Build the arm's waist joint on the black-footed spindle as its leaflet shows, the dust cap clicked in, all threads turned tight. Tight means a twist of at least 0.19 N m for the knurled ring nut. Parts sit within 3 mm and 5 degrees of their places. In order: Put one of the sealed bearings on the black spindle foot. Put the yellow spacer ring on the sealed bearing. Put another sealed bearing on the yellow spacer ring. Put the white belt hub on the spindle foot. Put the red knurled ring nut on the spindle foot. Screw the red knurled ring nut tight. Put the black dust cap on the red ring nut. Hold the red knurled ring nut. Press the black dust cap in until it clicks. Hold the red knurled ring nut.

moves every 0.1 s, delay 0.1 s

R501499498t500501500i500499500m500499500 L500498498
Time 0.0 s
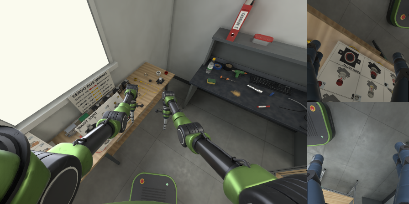C554 R527715360500600500511500599126t500425646i512574647m488574647e546631297 L464715377500600500489500401126t500575645i512426647m488426647e457629313

R503502497501498500500t500509500i500491500m500491500 L498495504503499500500
R507506494503494500500t500512500i500488500m500488500 L493489513507499500500
R512511491505490500500t500511500i500489500m500489500 L486481523512497500500
R517515487506486500500t500510499i500490499m500490499 L478471530517496500500
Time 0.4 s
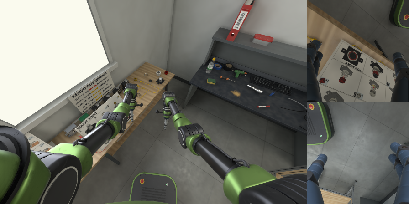C554 R529716360500600502507498600112t500435646i512564647m488564647e546632296 L462713379500600504490504401126t500575645i512426647m488426647e456629312

R521518484506483500500t500511500i500489500m500489500 L470464532520494500500
R523518481507481500500t500511500i500489500m500489500 L465458531522493500500
R524517479506480499500t500512500i500488500m500488500 L462455526522493501500
R525515477506479499500t500511500i500489500m500489500 L460452522521492502500
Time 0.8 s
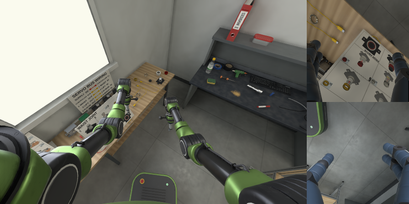C554 R535722355499600509487491599088t500447646i512552647m488552647e549640287 L452701391499596527497527404126t500575645i512426647m488426647e451634307

R525513475504479498500t500511500i500489500m500489500 L460450519520492502500
R525511474503479498500t500511500i500488500m500488500 L461448517520492502500
R525509473503479498500t500504500i500497500m500497500 L463447514520493502500
R525508472502478498500t500514498i500489499m500489499 L464445513520493502500
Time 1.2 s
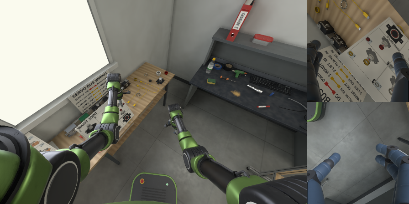C554 R544727347497599513463487592062t500460646i512539647m488539647e552647274 L438684399494587549505550413126t500575645i512426647m488426647e446638302

R525506470501478498500t500502500i500498500m500498500 L466444511519494502500
R525504469499479498500t500513497i500489498m500489498 L468442510519494502500
R525503469499479497500t500498500i500501500m500501500 L470441508518495502500
R525502468498479497500i500501500m500501500 L472440507518495502500
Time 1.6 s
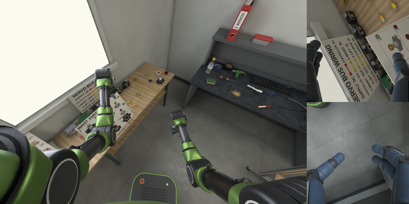C554 R552729337495599513440487579046t500469644i512532646m488532646e555652261 L426664404488573567509568427126t500575645i512426647m488426647e443640299

R525500467497479497500 L474439505518495503500
R525499467496479497500t500497501 L475438503518496503500
R524498467495480497500 L478438501518496503500
R523497469494482496500 L480440500517497503500
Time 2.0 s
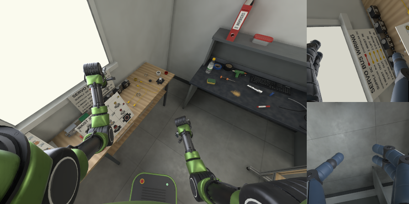C554 R561729326496600508422492561052t500465645i512534646m488534646e558655249 L417643407483557580511582444126t500575645i512426647m488426647e439640299

R520497473495485497500 L484447500515498502500
R516497478496488497500 L488458499512498502500
R510498485497492498500 L492472499508499501500
L497486498504499501500
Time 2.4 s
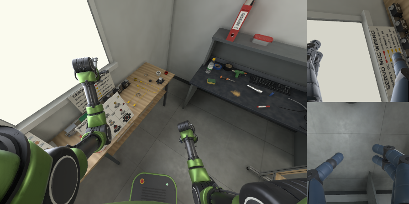C554 R567728317498600502412497547053t500464646i512534646m488534646e559656240 L411625407479543588510590459126t500575645i512426647m488426647e437639300

hold
R501500499500499500500
L501499499
hold
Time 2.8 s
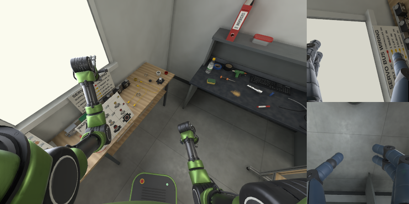C554 R568728316499600501411499545053t500464646i512534646m488534646e559656239 L411623407478541589510591461126t500575645i512426647m488426647e437639300

hold
hold
R500499498 L501499498
L501498497
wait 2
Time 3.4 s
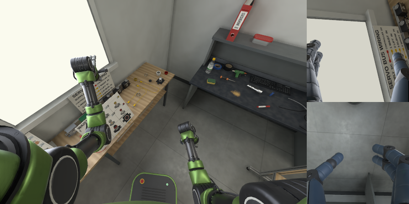C554 R568728316499600501410499544053t500464646i512534646m488534646e559656238 L411623407478541589510591461126t500575645i512426647m488426647e437639300

hold
hold
B503497504
B507493511
B512488519
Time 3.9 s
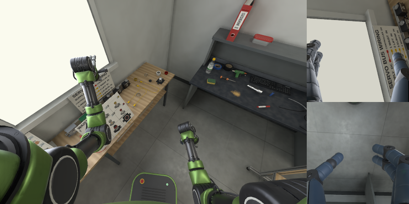C554 R568728316499600501410499544053t500464646i512534646m488534646e559656239 L411623407478541589510591461126t500575645i512426647m488426647e437639300

B517484526
B523480533
B527475540
B531471547
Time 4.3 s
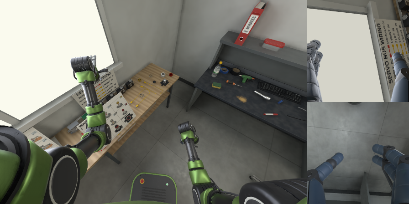C554 R569728317499600501410499544053t500464646i512534646m488534646e559656240 L411623407478541589510591461126t500575645i512426647m488426647e437639301

B535468554
B540466559
B544463564
B547460568
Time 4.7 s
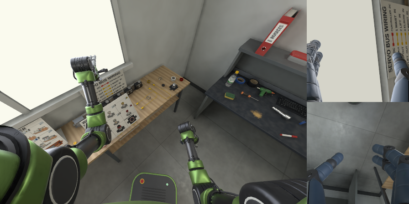C554 R568728317499600501410498544053t500464646i512534646m488534646e559656240 L411622407478540589510591461126t500575645i512426647m488426647e437639301

B549457572
B551456576
B554454579
B556453581
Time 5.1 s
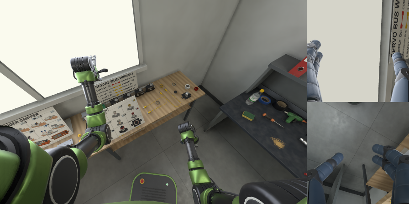C554 R568728316499600501410498544053t500464646i512534646m488534646e559656239 L411623407478541589510591461126t500575645i512426647m488426647e436639300

B556452582
R500500500 B556453583
B557453583
B557453582
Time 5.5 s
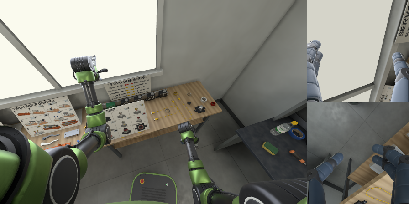C554 R568728316499600501410498544053t500464646i512534646m488534646e558656239 L411623407478541589510591461126t500575645i512426647m488426647e436639300

B555453580
B553454578
B551456576
B549458572
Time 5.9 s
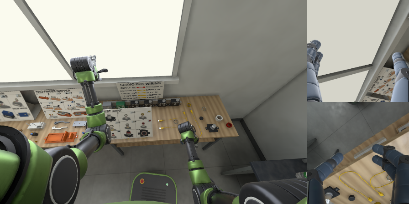C554 R568728316499600501410498544053t500464646i512534646m488534646e558656239 L411623407478541589510591461126t500575645i512426647m488426647e436639300

B546460568
B543463563
B539466558
B535469552
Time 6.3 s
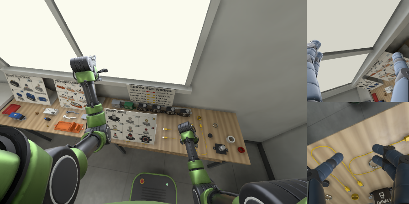C554 R568728316499600501410498544053t500464646i512534646m488534646e558656238 L410623407478541589510591461126t500575645i512426647m488426647e436639299

B531472546
B526476539
B521480533
B516485526
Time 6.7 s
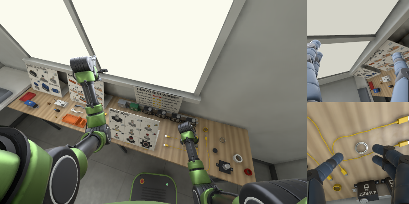C554 R568728315499600501410498544053t500464646i512534646m488534646e558656238 L411623406478541589510591461126t500575645i512426647m488426647e436639299

B512489518
B507494510
hold
hold
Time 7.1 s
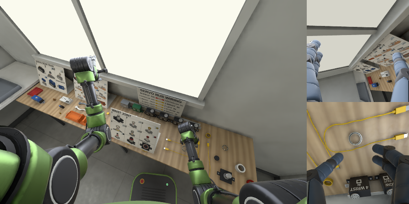C554 R568728315499600501410498544053t500464646i512534646m488534646e558656238 L411623406478541589510591461126t500575645i512426647m488426647e436639299

hold
hold
hold
hold
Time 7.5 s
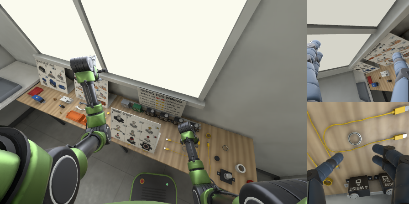C554 R568728316499600501410499544053t500464646i512534646m488534646e559656239 L411623407478541589510591461126t500575645i512426647m488426647e437639300

R501502499 L501501499
R500507499e500507501 L500506498e500507500
R500515498e500516501 L500514498e500516501
R500521498e500524501 L500521498e500523501
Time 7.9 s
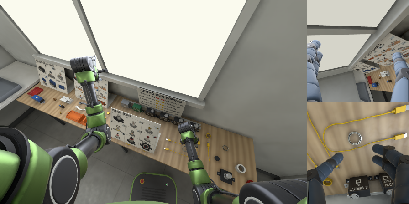C554 R568728316499600501410499544053t500464646i512534646m488534646e559656238 L411623407478541589510591461126t500575645i512426647m488426647e437639299

R500522499e500524501 L501522499e500523502
R501517500e500518501 L501516499e500517501
hold
hold
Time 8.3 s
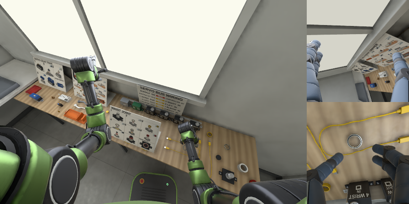C554 R568728316499600501410499544053t500464646i512534646m488534646e559656238 L411623407478541589510591461126t500575645i512426647m488426647e437639300

hold
hold
hold
R500500499
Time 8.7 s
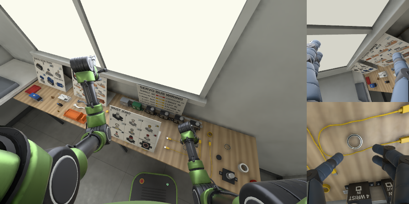C554 R568728316499600501410498544053t500464646i512534646m488534646e559656239 L411622407478541589510591461126t500575645i512426647m488426647e437639300

hold
R501505499
R502512499
R503519498
R503524498
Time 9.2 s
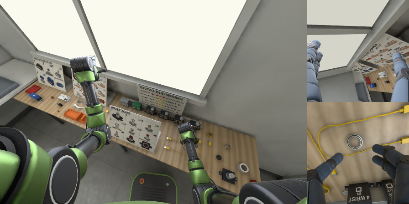C554 R568730316499600501410499544053t500464646i512534646m488534646e559656239 L411623407478541589510591461126t500575645i512426647m488426647e437639300

R504527498
R504529499
R504527499
R504524499
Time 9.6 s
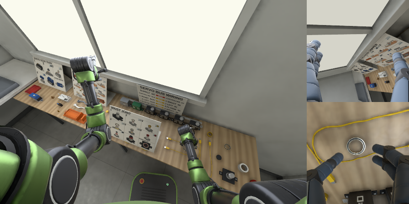C554 R570739316499600500410499544053t500464646i512534646m488534646e559656241 L411623407478541589510591461126t500575645i512426647m488426647e437639300

R503520499
R502516499
hold
R500504499
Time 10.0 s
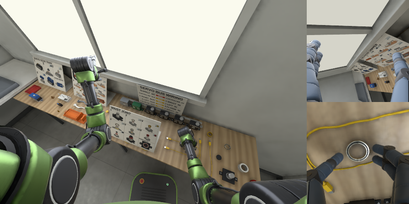C554 R571747316499600501410499544053t500464646i512534646m488534646e559655244 L411623407478541589510591461126t500575645i512426647m488426647e437639300

hold
R500500499
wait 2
Rt500508500i500493500m500493500
Rt500512500i500488500m500488500
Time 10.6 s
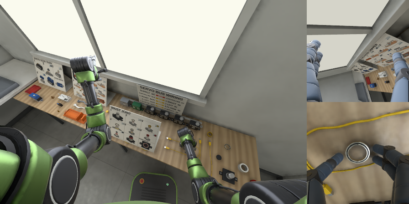C554 R571748316499600501410499544053t500464646i512534646m488534646e559655244 L411623407478541589510591461126t500575645i512426647m488426647e437639300

Rt500512500
Rt500512500i500488500m500488500
Rt500501500i500499500m500500499
Rt500506498i500496499m500496499
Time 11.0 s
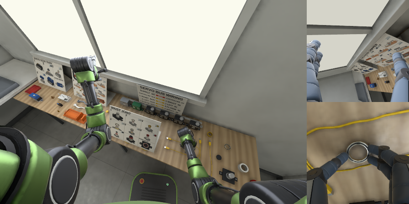C554 R571747316499600501410498544033t500475646i512525647m488524647e559655244 L411623407478541589510591461126t500575645i512426647m488426647e437639300

Rt500507497i500495498m500495498
hold
hold
hold
R501489499
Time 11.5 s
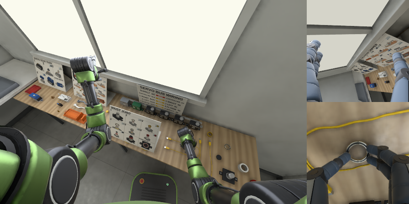C554 R571747316499600501410499544028t500478645i512524646m488523646e559655244 L411623407478541589510591461126t500575645i512426647m488426647e437639300

R502477498
R506462495
R513456489
R528463478500499500500
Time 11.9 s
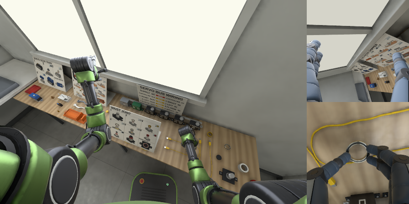C554 R572739315499600501410498544028t500478645i512524646m488523646e559656241 L411623407478541589510591461126t500575645i512426647m488426647e437639299

R541476468
R551487462
R554493460
R554494460
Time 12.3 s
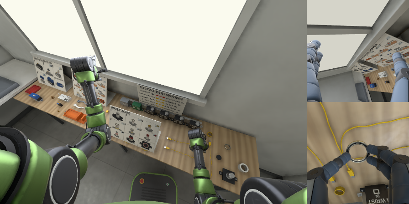C554 R585731305498600501410498544028t500478645i512524646m488523646e558656230 L411623407478541589510591461126t500575645i512426647m488426647e437639300

R554495459
R554494459
R554495459
R555495458
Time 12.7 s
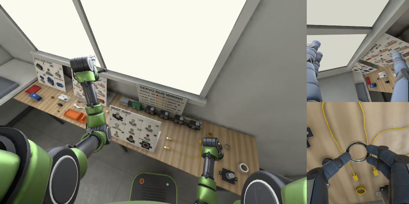C554 R604729291498600501410497544028t500478645i512524646m488523646e553655222 L411623407478541589510591461126t500575645i512426647m488426647e437639300

R555495459
R555494459499499498500
R554494459
R552496461
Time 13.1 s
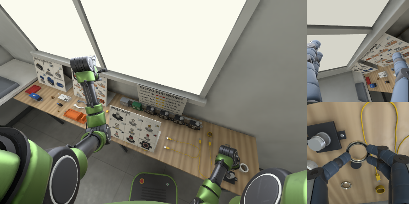C554 R622727277498600501410498543028t500478645i512524646m488523646e548654224 L411623407478541589510591461126t500575645i512426647m488426647e437639300

R547499465
R536506473
R524512482500499499500
R513511491
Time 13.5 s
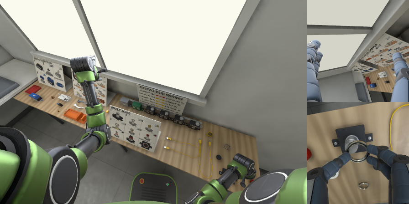C554 R637727266498600501410498543028t500478645i512524646m488523646e549655229 L411623407478541589510591461126t500575645i512426647m488426647e436639300

R505507496
hold
R500500499
hold
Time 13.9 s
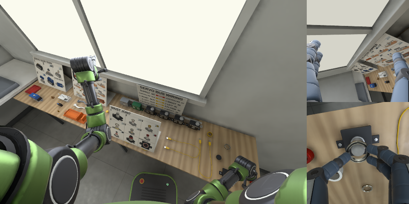C554 R639730265499600501409499542028t500478645i512524646m488523646e550655231 L411623407478541589510591461126t500575645i512426647m488426647e436639300

hold
R501501500
R501503501
R501506501
R501509500
R500512499
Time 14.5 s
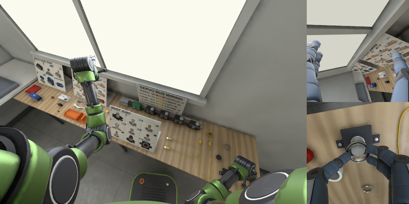C554 R639731265499600501409499542028t500478645i512524646m488523646e550655231 L411623407478541589510591461126t500575645i512426647m488426647e436639300

R500515499
R500515499
R500516499
R500516499
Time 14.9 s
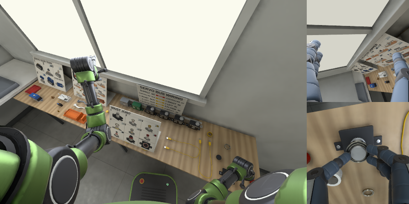C554 R639736265499600501409499542028t500478645i512524646m488523646e552656231 L411623407478541589510591461126t500575645i512426647m488426647e436639300

R500516499
R500514499
R499514499
R499511499
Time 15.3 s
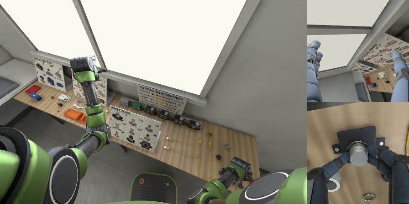C554 R640740265499600501409499542029t500478644i512524646m488524646e553656232 L411623407478541589510591461126t500575645i512426647m488426647e437639300

hold
hold
hold
Rt500504499i500496499m500496499
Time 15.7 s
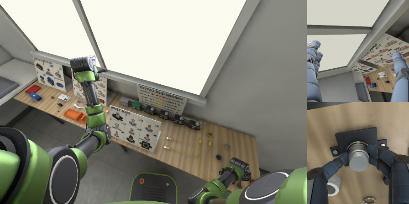C554 R639743265499600501409499542029t500478644i512524646m488524646e554656233 L411623407478541589510591461126t500575645i512426647m488426647e437639300

R500500499t500501500i500499500m500499500
Rt500499500i500501500m500501500
R499497500t500498500i500503500m500502500
R499488500500496500500t500497500i500504500m500504500
R499476500500491500500t500496500i500505500m500505500
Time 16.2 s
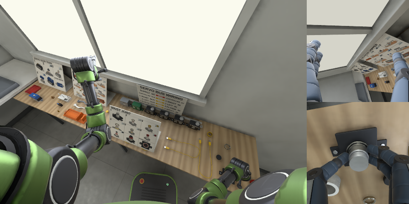C554 R639742265499600501409499542032t500476645i512526646m488525646e553656233 L411623407478541589510591461126t500575645i512426647m488426647e436639300

R499464505500485500500t500489500i500508500m500509500
R498458513500480500500
R495467530500478500500t500493501
R493482546500477500500
